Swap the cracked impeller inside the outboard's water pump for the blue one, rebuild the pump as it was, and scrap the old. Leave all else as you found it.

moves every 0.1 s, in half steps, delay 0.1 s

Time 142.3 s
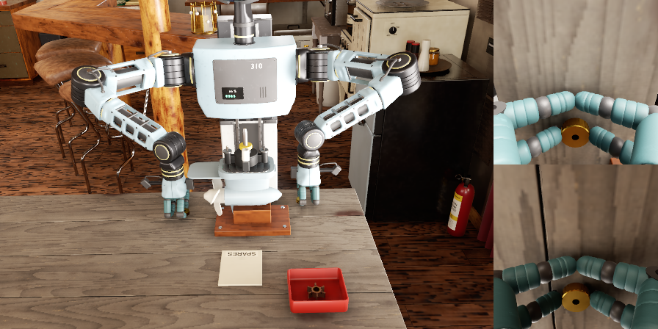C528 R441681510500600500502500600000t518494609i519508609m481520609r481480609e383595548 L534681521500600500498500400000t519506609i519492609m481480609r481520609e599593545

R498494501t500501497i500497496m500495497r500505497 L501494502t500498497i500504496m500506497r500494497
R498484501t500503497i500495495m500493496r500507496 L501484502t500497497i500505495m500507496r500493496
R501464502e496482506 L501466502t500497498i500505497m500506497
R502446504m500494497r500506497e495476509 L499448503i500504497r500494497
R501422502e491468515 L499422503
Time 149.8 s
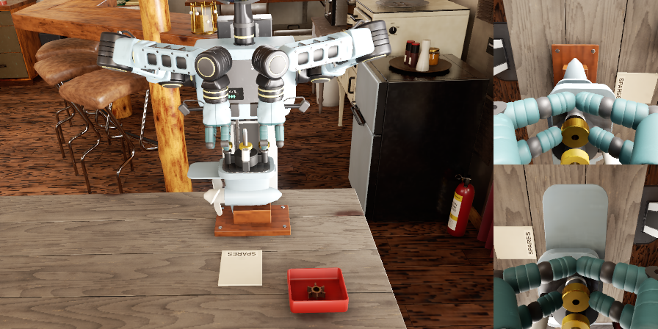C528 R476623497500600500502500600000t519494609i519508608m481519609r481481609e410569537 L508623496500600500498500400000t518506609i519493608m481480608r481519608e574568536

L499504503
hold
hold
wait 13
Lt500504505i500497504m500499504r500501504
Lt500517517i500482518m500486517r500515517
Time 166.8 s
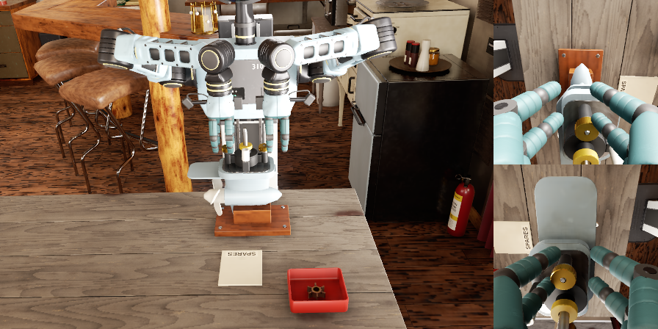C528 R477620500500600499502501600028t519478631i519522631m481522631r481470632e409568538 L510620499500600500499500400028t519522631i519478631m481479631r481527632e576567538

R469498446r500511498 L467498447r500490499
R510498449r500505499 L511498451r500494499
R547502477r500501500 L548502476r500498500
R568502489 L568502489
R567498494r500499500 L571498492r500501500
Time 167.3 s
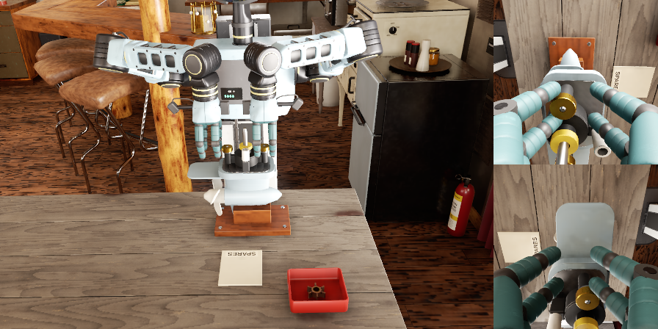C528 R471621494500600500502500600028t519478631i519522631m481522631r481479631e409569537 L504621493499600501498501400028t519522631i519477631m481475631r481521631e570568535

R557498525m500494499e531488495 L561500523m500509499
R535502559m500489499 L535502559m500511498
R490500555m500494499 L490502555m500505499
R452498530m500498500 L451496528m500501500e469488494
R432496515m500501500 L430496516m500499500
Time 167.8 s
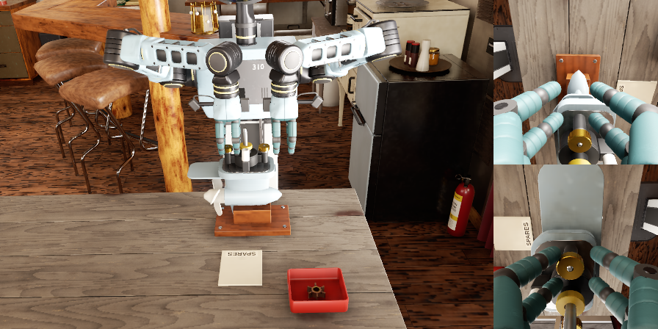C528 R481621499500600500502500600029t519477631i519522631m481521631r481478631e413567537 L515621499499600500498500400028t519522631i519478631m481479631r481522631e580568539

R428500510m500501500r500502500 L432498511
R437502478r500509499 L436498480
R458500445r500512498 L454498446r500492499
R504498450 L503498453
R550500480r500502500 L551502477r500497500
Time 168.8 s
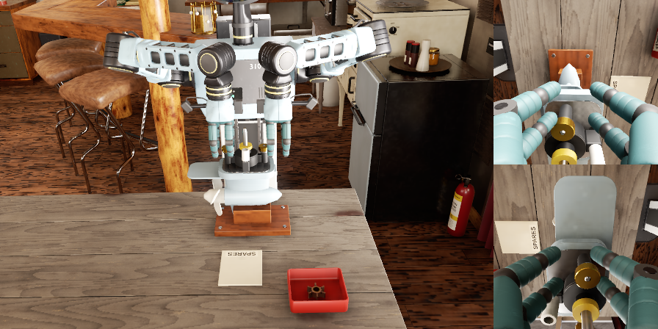C528 R478620494500600500502500600028t519478631i519522631m481530632r481479631e416569535 L512620493499600500498500400028t519522631i519477631m481472632r481522631e576569537

R499498527m500498500 Lm500501500
L496496515
Lm500499500
Rm500501500
hold
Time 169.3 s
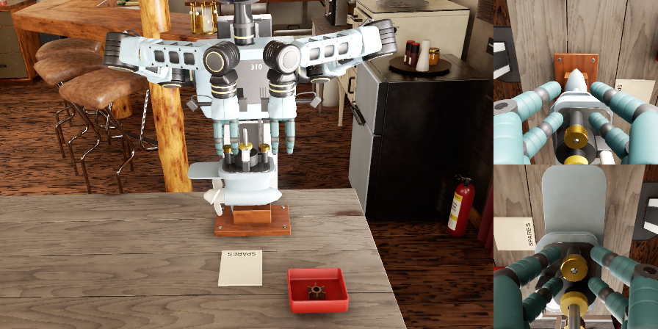C528 R481620497500600499502501600028t519478631i519522631m481521631r481478631e415569536 L514620497500600500498500400028t519522631i519478631m481479631r481522631e579568538

hold
hold
R497496503 L497498503
L497498503
R499498503 L497498503
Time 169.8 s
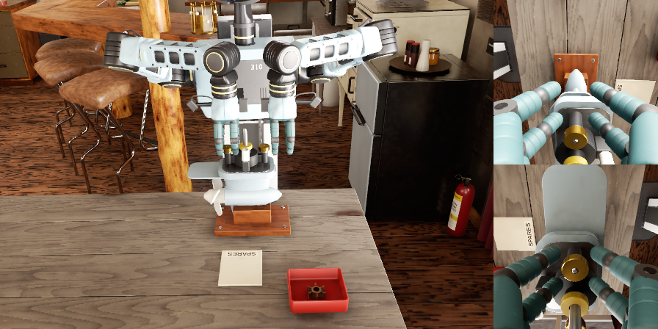C528 R481620497500600500502500600028t519478631i519522631m481522631r481478631e415569536 L514621496500600500498500400028t519522631i519478631m481478631r481522631e578568538

hold
hold
R499478503t500495500i500504500m500505500r500495500e506486504 L499482503t500505500i500496500m500495500r500505500
R499454503t500484500i500516500m500516500r500483500 L499462503t500517500i500484500m500483500r500517500
R494424507t500473500i500528500m500528500r500472500 L502434505t500528500i500472500m500472500r500528500
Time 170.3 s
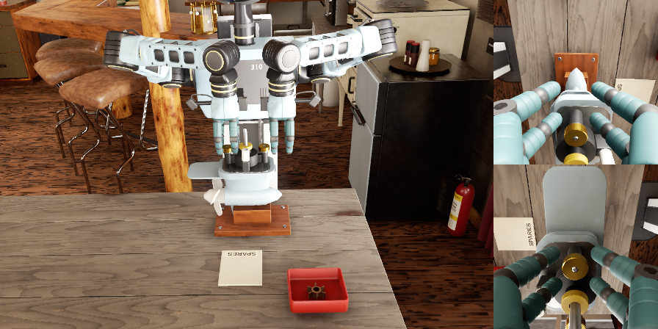C528 R481620497500600500502500600030t519477631i519523631m481523631r481477631e415568536 L514620496500600500498500400030t519523631i519477631m481477631r481523631e578568538

R484406514t500475500i500526500m500526500r500474500 L507416510t500525500i500474500m500474500r500526500
R463406525 L520408520r500517499
R438416539 L534412531
R416432553 L554424546t500502500e538476540
R400442560 L567434557
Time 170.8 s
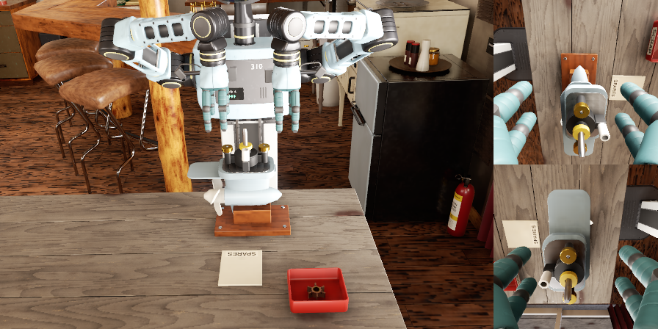C528 R474601501501600499502501600088t519448632i519552632m481552631r481448631e411562541 L518602500499600500498500400088t518552631i519448632m481448631r481552631e579563542

R393450565r500499500 L575442565
R395454565 L574448563
R413462555 L560460552
R435472540 L545470537
R460484524e478498523 L527484521
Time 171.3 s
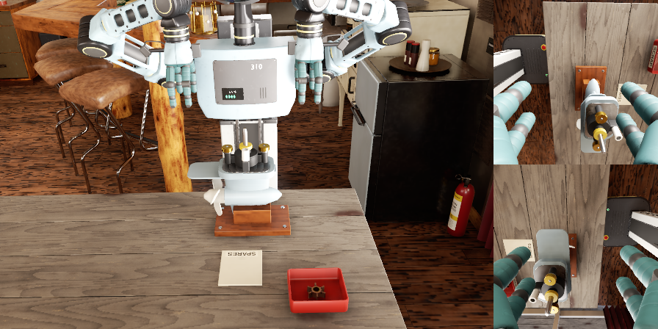C528 R453590514501600499502501600089t519447631i519552632m481553631r481447631e394562553 L532591512499600499498499400089t518553631i519448631m481447631r481553631e591561552

L514492511
hold
hold
hold
hold
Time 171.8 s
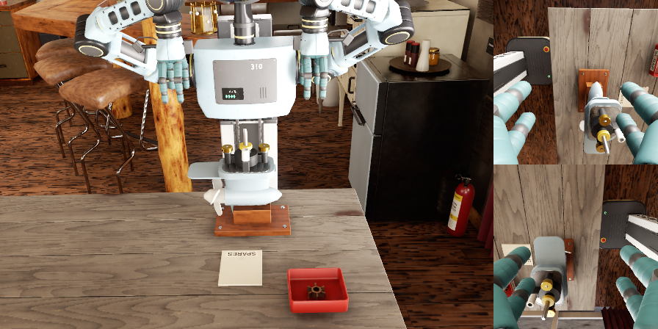C528 R449589515501600500502500600089t519447631i519552632m481553631r481447631e390562556 L534589514500600500498500400089t518553631i519448631m481447631r481553631e594561554

hold
L501500502
hold
hold
L501500502
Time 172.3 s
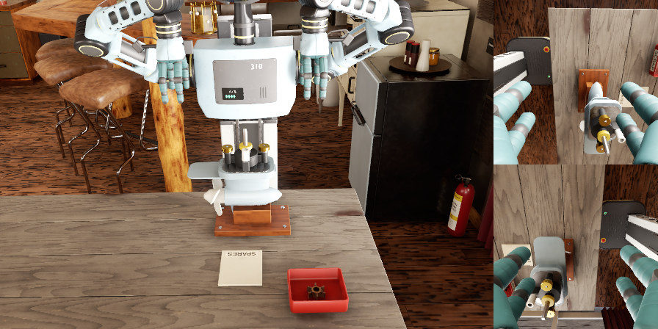C528 R449589515500600500502500600089t519447631i519552632m481553631r481447631e390562556 L535589514500600500498500400089t518553631i519448631m481447631r481553631e593561554

done
